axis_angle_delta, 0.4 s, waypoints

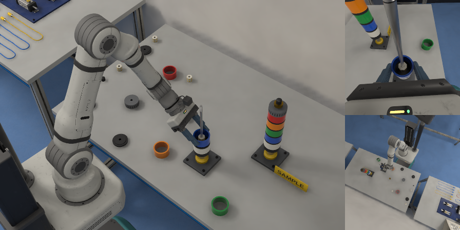R 466 -155 902, 19 -68 -71, -96 -27 0, 58. Base. Camera -240 -897 2194, 41 51 -75, 74 -67 -6

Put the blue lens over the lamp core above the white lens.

position: -0.1 0.0 -0.3; rotation: 0.28 0.13 0.95 0.1; gripper: 4.6
base: 0.0 0.0 0.0
